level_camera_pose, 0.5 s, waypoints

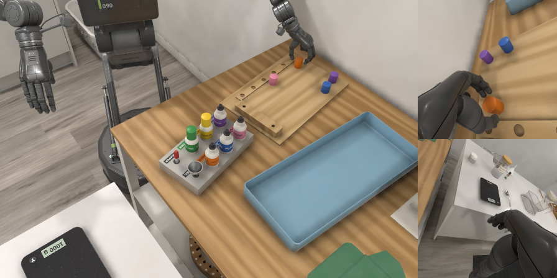R -445 764 802, 0 100 0, 22 0 -98, 96, tips 15 -12 123, 21 106 124, 4 106 125, -13 107 122, -28 104 102. L 388 1033 1302, 0 100 0, -93 0 38, 43, tips 15 -18 124, 24 -75 125, 7 -76 125, -10 -40 66, -21 -39 60. Base. Camera 1081, 0 77 64, 100 0 0
R389691450500600500522500402096t500500500i500500500m500500500r500500500l500500500 L597758576500600500407500538043t500500500i500500500m500500500r500500500l500500500 B500500500

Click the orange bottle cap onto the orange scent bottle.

R388691450 L597760575500600500407500538012t501489499i500509500m499509499r500500499
